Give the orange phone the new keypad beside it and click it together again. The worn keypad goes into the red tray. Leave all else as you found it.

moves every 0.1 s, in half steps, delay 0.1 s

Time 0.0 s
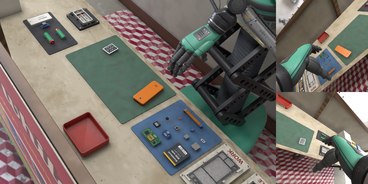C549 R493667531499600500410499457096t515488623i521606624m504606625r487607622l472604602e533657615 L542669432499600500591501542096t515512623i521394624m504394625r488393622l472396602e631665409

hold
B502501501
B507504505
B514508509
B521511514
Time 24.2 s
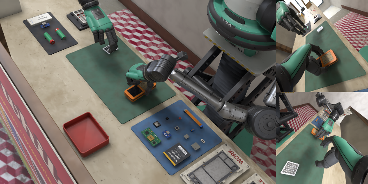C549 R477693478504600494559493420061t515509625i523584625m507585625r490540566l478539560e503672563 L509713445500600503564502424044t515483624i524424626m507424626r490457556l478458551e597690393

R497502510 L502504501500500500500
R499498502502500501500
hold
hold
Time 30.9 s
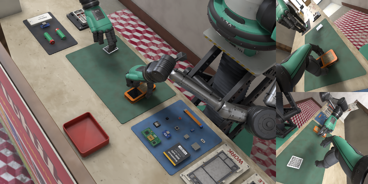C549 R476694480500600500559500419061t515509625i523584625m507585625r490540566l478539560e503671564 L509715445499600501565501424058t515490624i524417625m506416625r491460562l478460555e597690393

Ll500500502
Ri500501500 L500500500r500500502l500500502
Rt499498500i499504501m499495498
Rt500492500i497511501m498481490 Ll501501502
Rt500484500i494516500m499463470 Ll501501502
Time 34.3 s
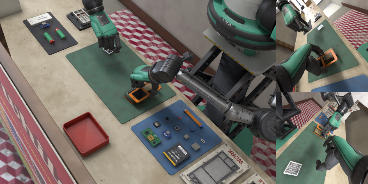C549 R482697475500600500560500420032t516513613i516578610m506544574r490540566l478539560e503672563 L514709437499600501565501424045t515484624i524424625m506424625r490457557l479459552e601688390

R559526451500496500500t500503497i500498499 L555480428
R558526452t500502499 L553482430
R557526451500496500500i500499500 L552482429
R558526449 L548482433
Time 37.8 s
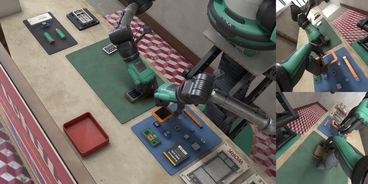C549 R515718448506600506566500425022t517521607i517571607m506544570r490540562l479539556e506689542 L531703415499600501565501424045t515484624i524424625m506424625r490457557l479459552e622683379

R500498500
R502494501
R502490501
R500484500
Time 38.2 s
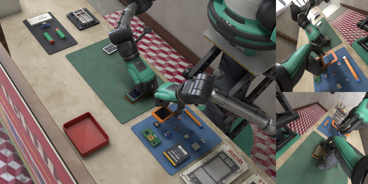C549 R515718448506600506566500425021t517521606i517572607m507544569r490541561l479539556e506689542 L531703415499600501565501424045t515484624i524424625m506424625r490457557l479459552e622683379

R497478497
R494476492
R491478489
R492486494
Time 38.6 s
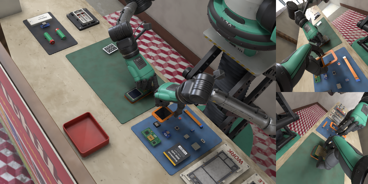C549 R514714448506600506566500425021t517521606i517572607m507544569r490541561l479539556e505688540 L531703415499600501565501424045t515484624i524424625m506424625r490457557l479459552e622683379

R496494499
hold
hold
R473492470499510502500
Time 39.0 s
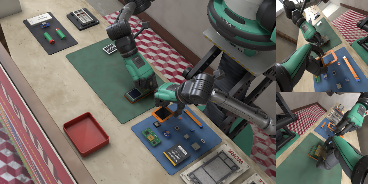C549 R513712447506600506566500425021t517521606i517572607m507544569r490541561l479539556e504687539 L531703415499600501565501424045t515484624i524424625m506424625r490457557l479459552e622683379

R446484440498520506500
R433482424495526509500
R432488422495526509500
R431494424494526510500
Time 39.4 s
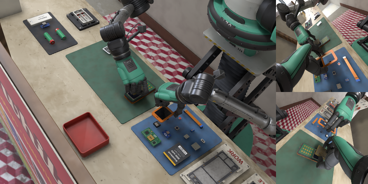C549 R504710437503600504557501418021t517521606i517572607m506544569r490541561l479539556e502686531 L531703415500600501565501424045t515484624i524424625m506424625r490457557l479459552e622683379

R432498425494528510500
R432500425494528510500
R432500422495528512500
R432502422495528512500
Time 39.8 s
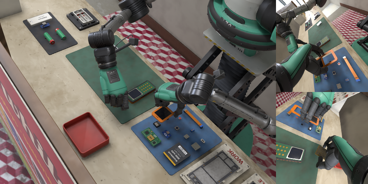C549 R490709421498600500540501408021t517521606i517572607m506544569r490541561l479539556e501683519 L531703415500600501565501424045t515484624i524424625m506424625r490457557l479459552e622683379

R432502422494528510500
R432502425494526510500
R434502426494526510500
R442504436494524510500
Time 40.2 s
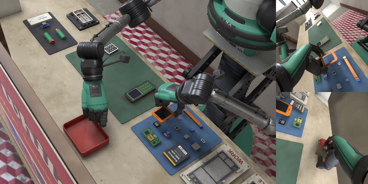C549 R475710405492600498522500402021t517521606i517572607m507544569r490541561l479539556e502677504 L531703415500600501565501424045t515484624i524424625m506424625r490457557l479459552e622683379

R456506450495518509500
R473506473498510506500
R491502489
hold
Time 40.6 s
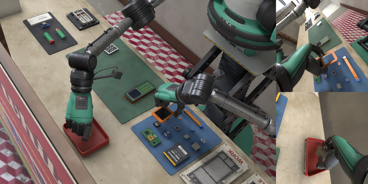C549 R466711394487599497509499400021t517521606i517572607m506544569r490541561l479539556e505671493 L531703415499600501565501424045t515484624i524424625m506424625r490457557l479459552e622683379

hold
R504514498
R510530498499498502500
R510536498
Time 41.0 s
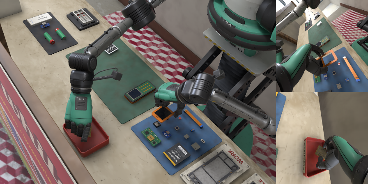C549 R466712394486599497509498400021t517521606i517572607m507544569r490541561l479539556e505671493 L531703415499600501565501424045t515484624i524424625m506424625r490457557l479459552e622683379

R504534501500498500500
R502526501
R502520501
R500512500
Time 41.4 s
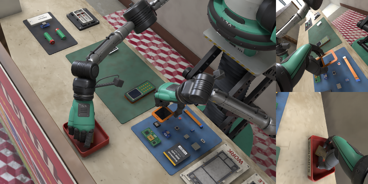C549 R467719394486599497510498401021t517521606i517572607m507544569r490541561l479539556e507674493 L531703415500600501565501424045t515484624i524424625m506424625r490457557l479459552e622683379

hold
hold
Rl500501499
Rt500501500i500499500l500500499
